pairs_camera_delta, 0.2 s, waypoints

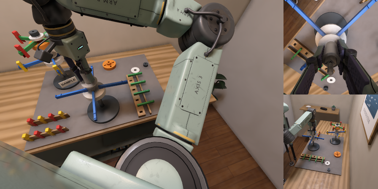R -194 -65 407, 1 59 80, -88 -38 29, 25. Base. Camera 539, 0 -59 -81

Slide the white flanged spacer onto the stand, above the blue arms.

position x=+0 y=+13 z=+18 rotation rx=+0.0 ry=-0.1 rz=+0.1 grip=-25 | base forward=+0 left=+0 turn_left=+0.0
